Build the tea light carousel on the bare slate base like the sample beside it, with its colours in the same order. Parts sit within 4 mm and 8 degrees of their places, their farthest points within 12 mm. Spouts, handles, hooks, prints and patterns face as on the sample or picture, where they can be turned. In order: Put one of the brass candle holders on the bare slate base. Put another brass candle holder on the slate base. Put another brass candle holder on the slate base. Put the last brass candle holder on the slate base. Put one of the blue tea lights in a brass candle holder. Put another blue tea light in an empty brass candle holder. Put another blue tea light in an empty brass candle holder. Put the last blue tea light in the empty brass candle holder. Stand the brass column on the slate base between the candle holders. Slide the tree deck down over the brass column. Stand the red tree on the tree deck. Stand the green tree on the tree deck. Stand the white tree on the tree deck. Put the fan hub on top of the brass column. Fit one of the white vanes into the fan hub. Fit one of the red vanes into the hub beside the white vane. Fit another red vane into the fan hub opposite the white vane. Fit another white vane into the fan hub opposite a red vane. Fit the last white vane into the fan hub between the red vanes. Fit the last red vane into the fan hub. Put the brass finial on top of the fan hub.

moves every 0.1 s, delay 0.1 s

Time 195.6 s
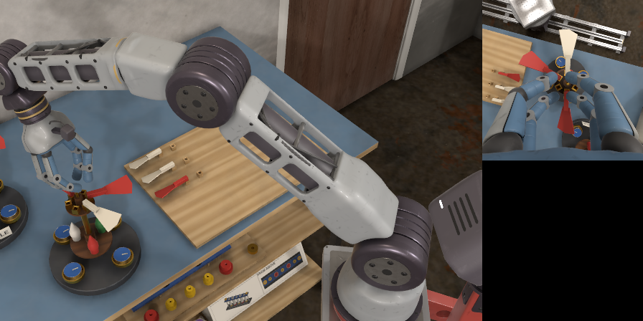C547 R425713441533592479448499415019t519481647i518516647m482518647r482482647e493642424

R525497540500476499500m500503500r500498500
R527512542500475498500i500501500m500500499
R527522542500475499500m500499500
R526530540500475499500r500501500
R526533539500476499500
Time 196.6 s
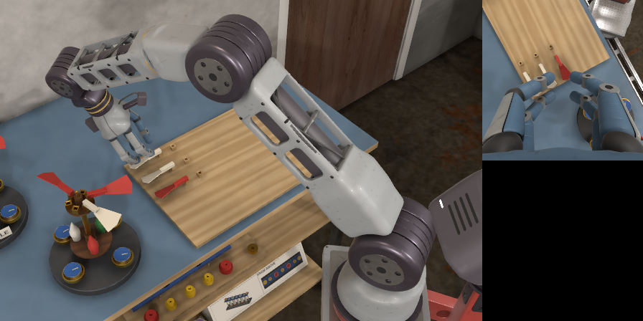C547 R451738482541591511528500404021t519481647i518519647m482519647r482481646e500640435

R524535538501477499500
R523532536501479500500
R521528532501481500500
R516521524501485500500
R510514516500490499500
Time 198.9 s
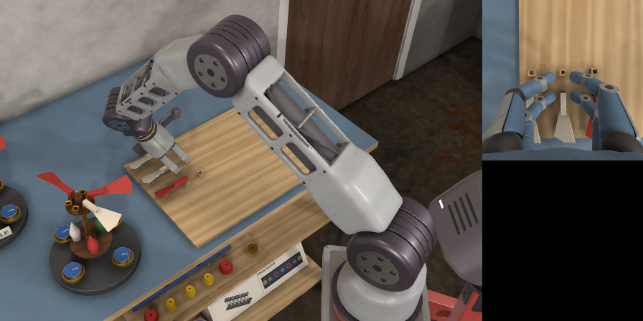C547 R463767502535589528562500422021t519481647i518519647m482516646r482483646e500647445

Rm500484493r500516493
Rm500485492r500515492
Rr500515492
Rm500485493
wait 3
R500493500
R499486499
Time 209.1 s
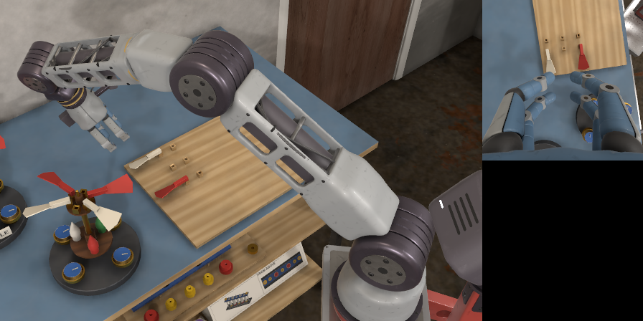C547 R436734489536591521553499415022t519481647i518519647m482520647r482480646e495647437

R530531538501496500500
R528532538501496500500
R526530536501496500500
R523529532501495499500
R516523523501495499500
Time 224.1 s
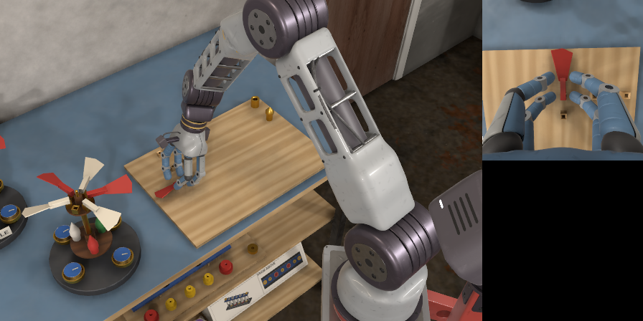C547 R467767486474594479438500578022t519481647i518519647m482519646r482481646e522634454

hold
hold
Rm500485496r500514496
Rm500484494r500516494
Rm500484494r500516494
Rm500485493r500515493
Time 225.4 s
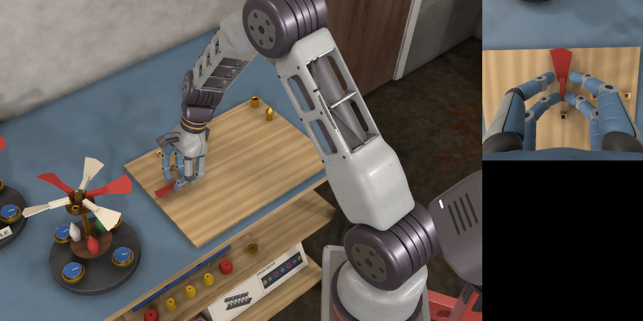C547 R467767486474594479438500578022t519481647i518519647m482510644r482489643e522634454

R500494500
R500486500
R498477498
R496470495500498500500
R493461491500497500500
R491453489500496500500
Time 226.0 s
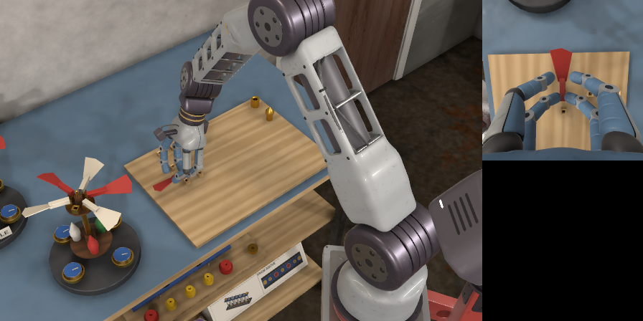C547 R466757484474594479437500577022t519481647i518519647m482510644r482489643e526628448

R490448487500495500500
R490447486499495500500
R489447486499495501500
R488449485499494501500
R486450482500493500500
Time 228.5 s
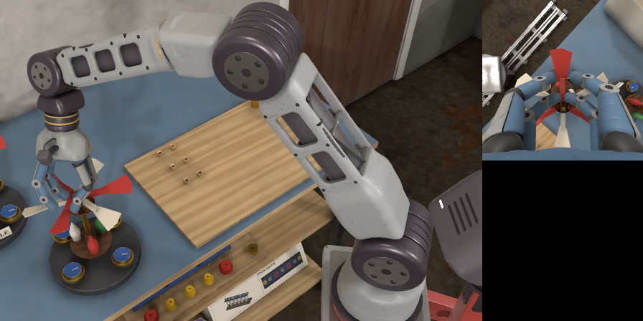C547 R422715425494593463401498512022t519481647i518519647m482510644r482489643e511625419

R500505501499501500500
R499511501499502500500
R499513501499502500500
R499510500
R500509501
R500509501
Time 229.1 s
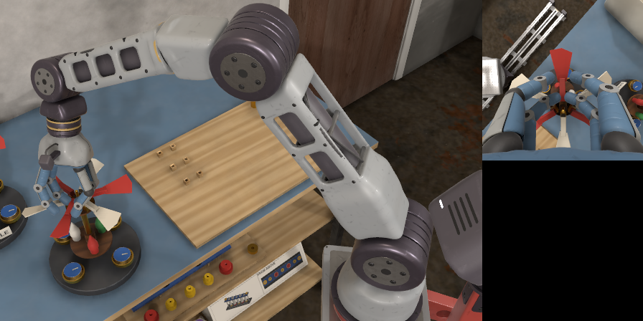C547 R422720426493592462401498514022t519481647i518519647m482510644r482489643e509627420

hold
R500504500
hold
hold
hold
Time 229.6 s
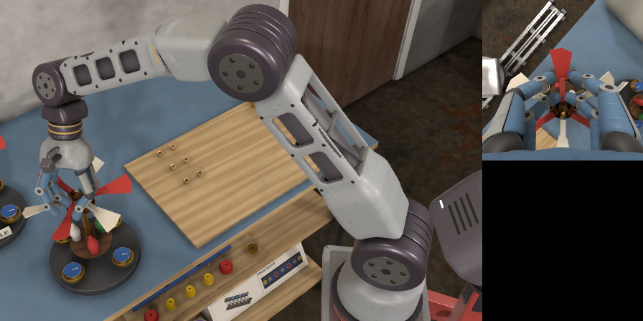C547 R422721426493592462401498514022t519481647i518519647m482510643r482489643e509627420

R500501500
R500500500
hold
R500500500
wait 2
Rm500508499r500492500
Rm500507498r500493498
Rm500507498r500493498
Rm500506501r500496501
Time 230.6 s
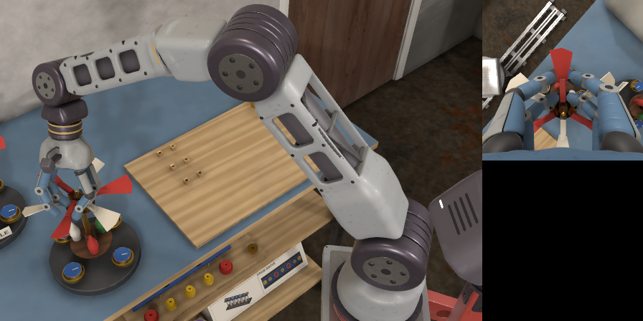C547 R422721426493592462401498514022t519481647i518519647m482516642r482484642e509627420

Rm500501503r500500503
Rm500498503r500502503
Rm500493502r500507502
Rm500493501r500507501
Rm500497501r500504501
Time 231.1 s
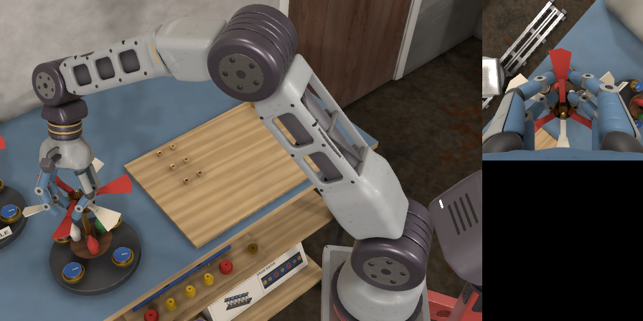C547 R422721426493592462401498514022t519481647i518519647m482513645r482487645e509627420

Rm500501500r500499500
Rm500504500r500496500
Rm500504500r500493499
Rm500502500r500496499
Rr500498500
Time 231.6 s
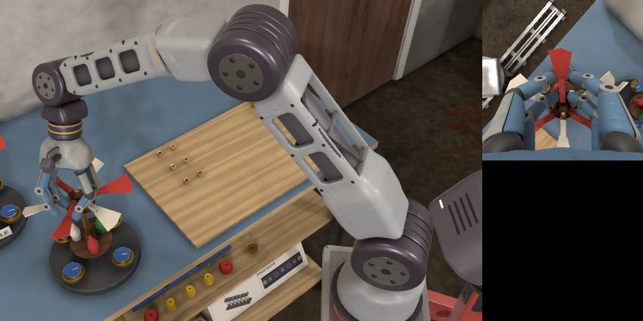C547 R422721426493592462401498514022t519481647i518519647m482515645r482484644e509627420

Rr500500501
R500499501r500502501
R500495501r500503501
R500492501499500499500r500504501
R500490500r500501500
R500492500m500499501
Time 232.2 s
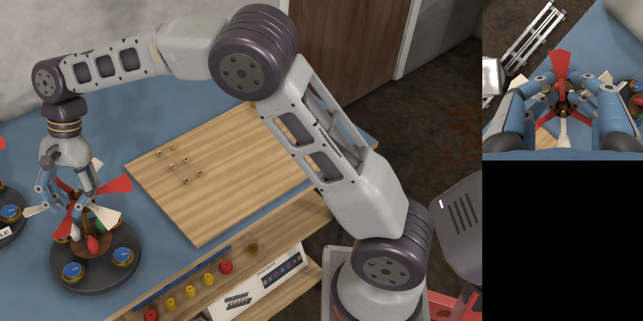C547 R422719426493592461401499514022t519481647i518519647m482516645r482486646e509627420

R500494500500500499500r500499500
Rr500499501
hold
hold
Rt500503500i500497500m500499500r500502500
Rt500506500i500495500m500496500r500505500
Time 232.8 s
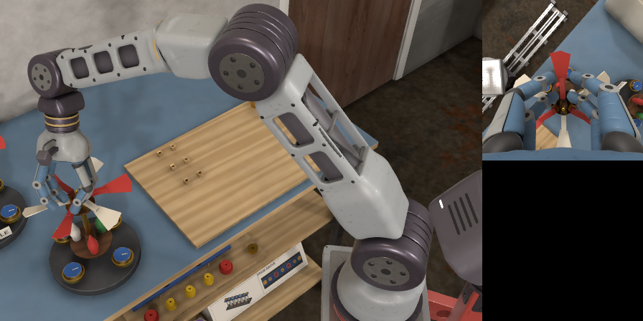C547 R422717426494592461401500514021t519482647i518518647m482515646r482486647e509627420

Ri500494500r500505500
Rt500506500i500494500m500496500r500505500
Rt500506500i500494500m500496500r500505500
Rt500506500i500494500m500496500r500505500
Rt500506500i500494500m500496500r500505500
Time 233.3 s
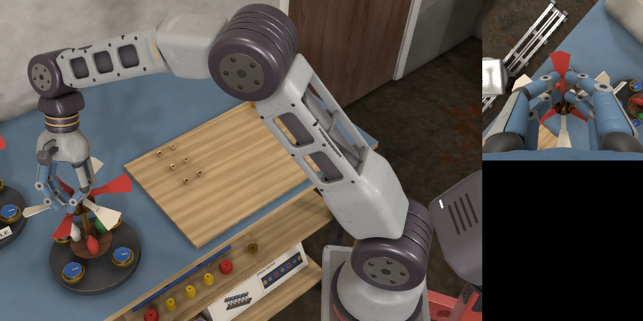C547 R422717426494592461401500514002t519491647i518510647m482509646r482493647e509627420

Rt500505500i500494500m500496501r500503500
Rt500505498i500493497m500494498r500507497
R500503500t500515492i500478488m500479489r500522488
R500505500t500507497i500490496m500490496r500510496
R500507501t500504499i500494498m500494498r500506498
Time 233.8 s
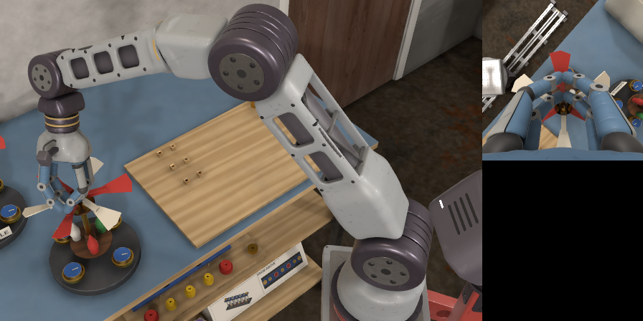C547 R422718426494592461401500514000t519495646i518506647m482506647r482496646e509627420

R500508501m500495498r500505498
R500511501t500503498i500494497r500504498
R501511501i500495498m500495498
Ri500494497m500494497
hold
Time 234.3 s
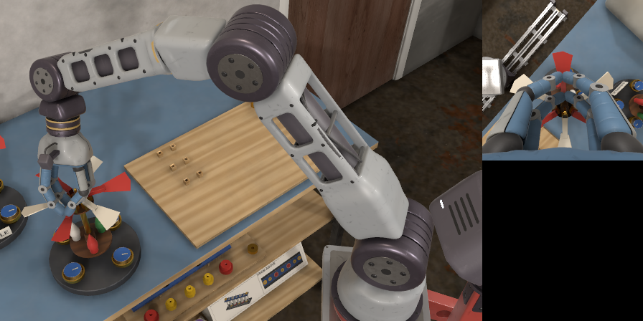C547 R422719426494592461401499514000t519494647i518507647m482509647r482497645e509627420

hold
R500499500t500503498i500496498m500494497r500501500
R500490500t500496499i500502499m500500498r500494501
R500473500501500500500t500486500i500513500m500511500r500483502
R503461503504499500500t500481500i500519500m500518500r500478501
R515469516505499500500i500517501
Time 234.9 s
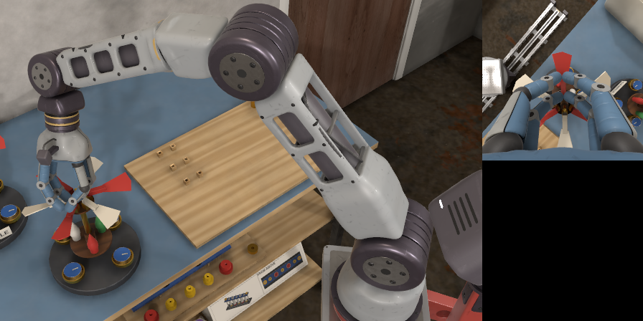C547 R422712427494593462401499514011t519485646i518512646m482514646r482487646e511625419

R527488531506500499500i500510500r500490500
R535503540505500499500
R536511540504500499500m500501500r500499500
R536517541503500499500
R536518540504500499500r500501500
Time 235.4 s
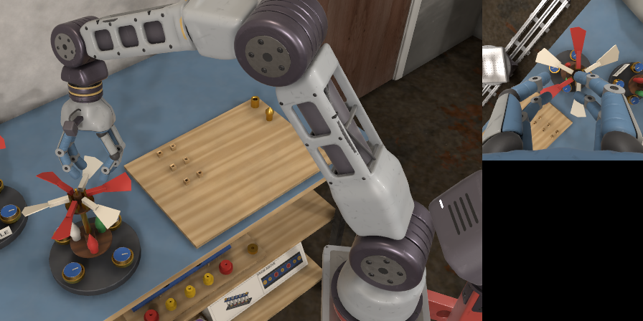C547 R437710443495595470401499513035t519474646i518526647m482526646r482474647e521620423

R536519540504500499500t500501500i500499500m500499500
R536518539504500499500
R535518540503500499500
R535518540503499499500
R535519540504499499500
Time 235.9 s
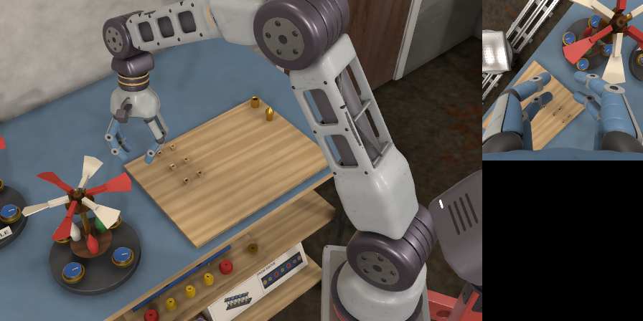C547 R455719464496597476401499513034t519475646i518525647m482525646r482475647e527619430

R535519540504500499500
R535518539504500499500
R535518540
R535518539503500500500
R535519541504500500500
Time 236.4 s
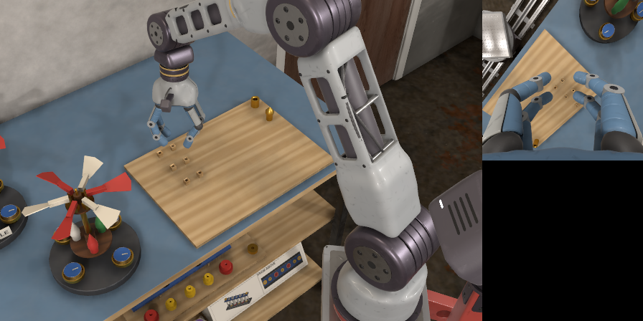C547 R472729485497598481401499513034t519475646i518525647m482525646r482475647e532620439

R536518540504500499500
R535519540504500499500
R535519540504500499500
R535519539504500499500
R535518540504500499500
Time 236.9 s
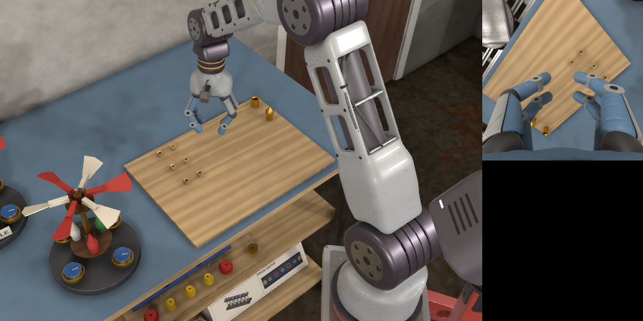C547 R490738505498599487401499513034t519475646i518525647m482525646r482475647e537624450

R535518540503500499500
R535518540503500500500
R536519539504500500500
R535520539505500499500
R534520539504500499500
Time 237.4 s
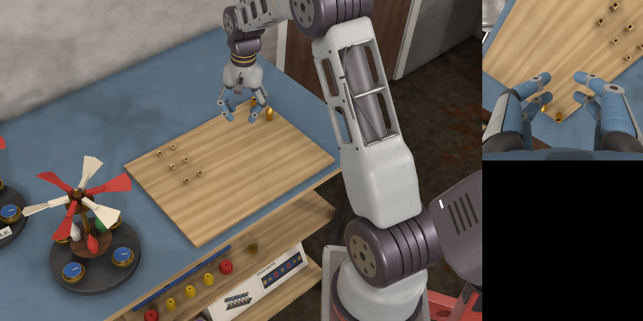C547 R508748526498600493401499513034t519475646i518525647m482525646r482475647e542631462

R531520537504499499500
R529518532504500499500
R521514523504500499500
R514509516503500500500
R506504507
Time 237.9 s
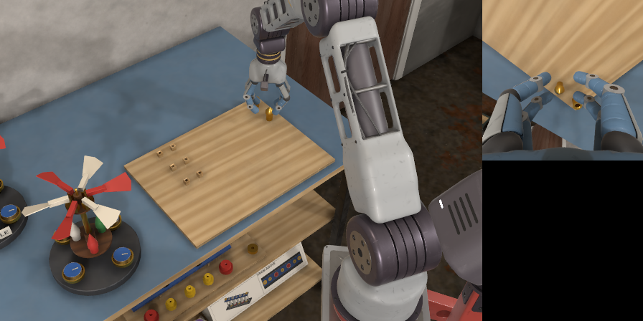C547 R522757542499600499401499512034t519475646i518525647m482525646r482475647e547637471

R502502503
hold
R500500500
hold
R500503500
R500509500500500499500
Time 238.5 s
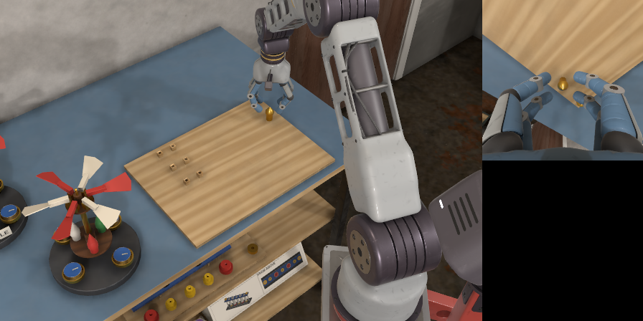C547 R523758543499600500401499512034t519475646i518525647m482525646r482475647e547638472

R500515500
R500520500
R500520500
R500517500
R500511500501500500500
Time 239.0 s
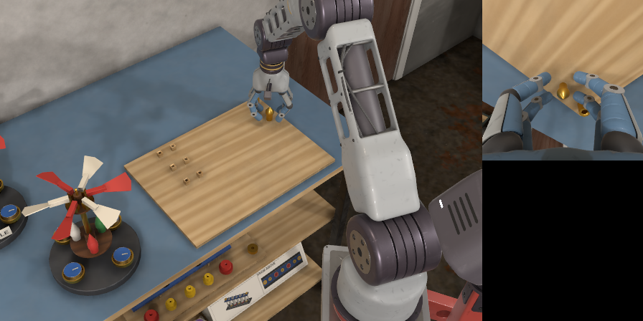C547 R523766543500600500401500512034t519475646i518525647m482525646r482475647e546642475

hold
hold
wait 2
Rm500493500r500507500
Rm500492500r500508500
Rm500492499r500508499
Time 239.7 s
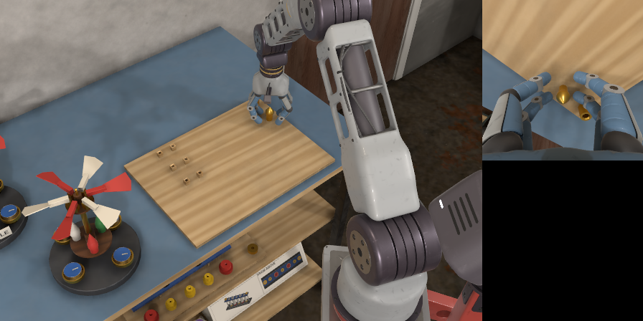C547 R523768543500600500401500512034t519475646i518525647m482522647r482478647e545642476

Rm500491499r500509499
Rm500491498r500509498
Rr500509498
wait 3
R499493499
R496485496
R488477487
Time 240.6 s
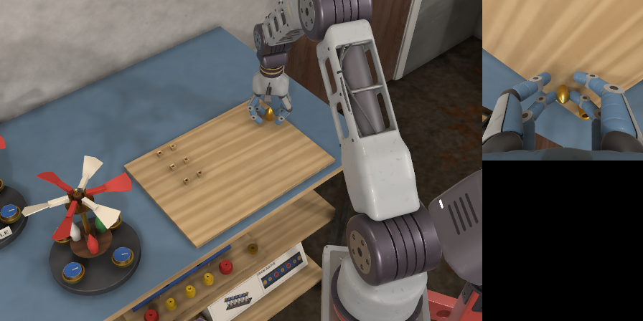C547 R523766543500600501401500512034t519475646i518525647m482518647r482482647e546641474

R479474477
R472471469
R469471465
R466474462
R465476462
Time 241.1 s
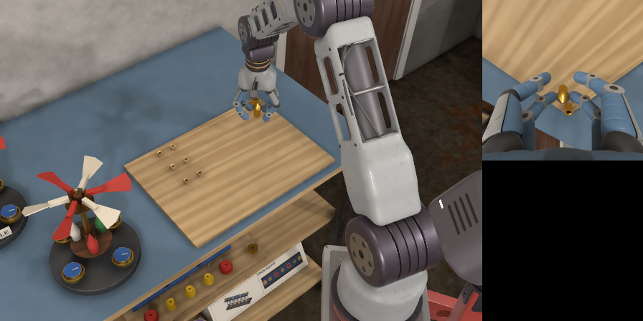C547 R511752530500600501401500512034t519475646i518525647m482518647r482482647e541630460

R465479461
R465479461
R464480461
R464481460
R464481460
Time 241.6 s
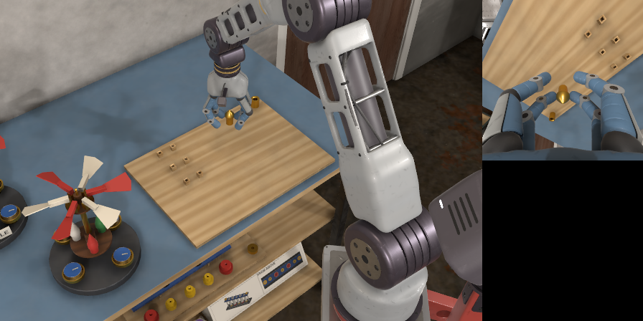C547 R493742510500600501401500512034t519475646i518525647m482518647r482482647e536622445

R464481460
R465481461
R465481461
R464481461499500501500
R464481460
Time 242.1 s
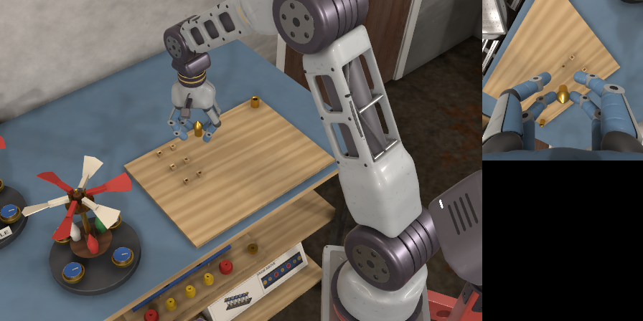C547 R475732489500600501401500512034t519475646i518525647m482518647r482482647e532618433

R464482460
R464481460
R464481461
R464481461
R464481461
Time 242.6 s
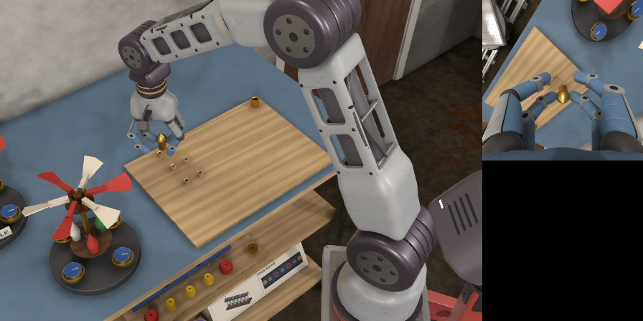C547 R457722469500600500401500512034t519475646i518525647m482518647r482482647e528616423

R464482460
R464482460
R464482460
R464481461
R464482461
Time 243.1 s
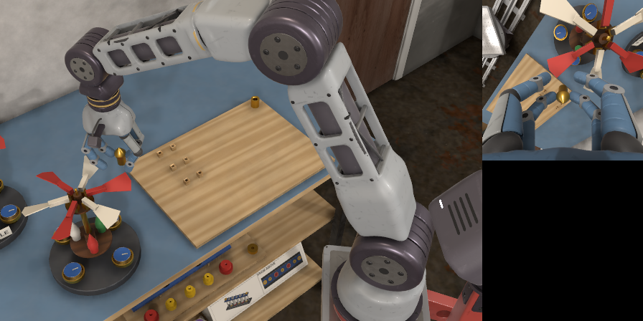C547 R439713448500600500401500512034t519475646i518525647m482518647r482482647e521618416

R466486463
R470490466
R478497476
R486504485500500501500
R494505493
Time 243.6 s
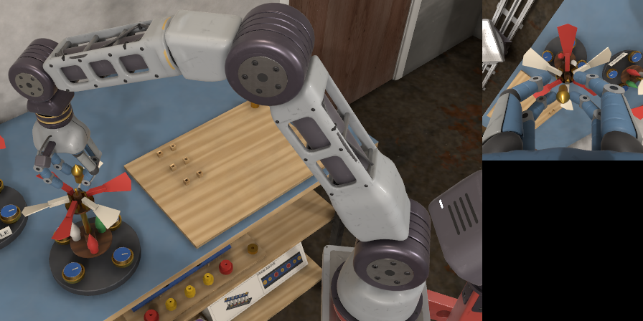C547 R424708432500600500401500512034t519475646i518525647m482518647r482482647e513622411

hold
hold
hold
R499505503
R499510505499500499500
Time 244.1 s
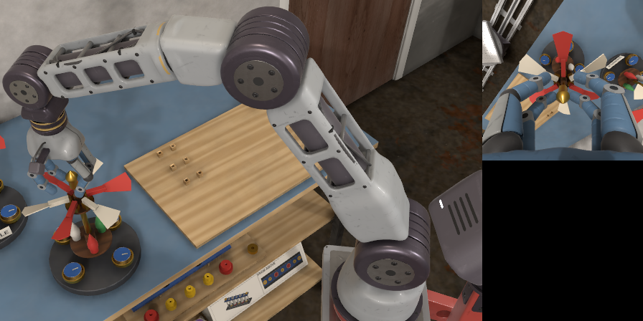C547 R423709431499600500401499512034t519475646i518525647m482518647r482482647e513622411

R499512505
R500509502
R500508499
R500508498
R499508498
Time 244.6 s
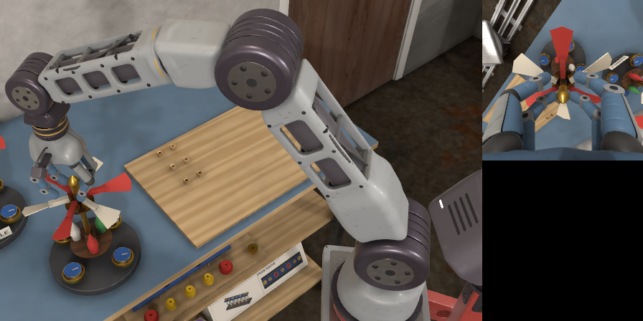C547 R423714432500600499401500512034t519475646i518525647m482518647r482482647e511624412

R500508498
R500506498
hold
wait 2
Rm500508500r500493500
Rm500507500r500494499
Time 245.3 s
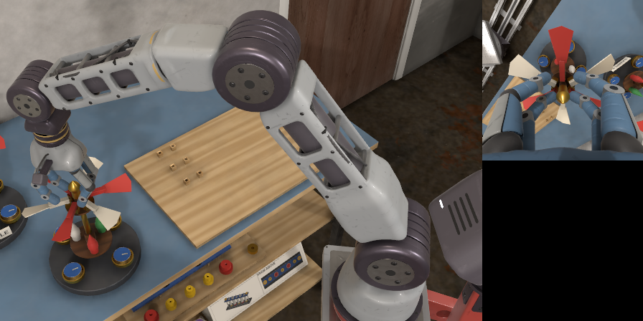C547 R423717431500600499401500512034t519475646i518525647m482518647r482482647e510624412

Rm500507499
Rm500504500r500495500
Rm500501500r500497500
Rr500499500
Rm500499500
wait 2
R500493500t500496500i500504500m500504500r500496500
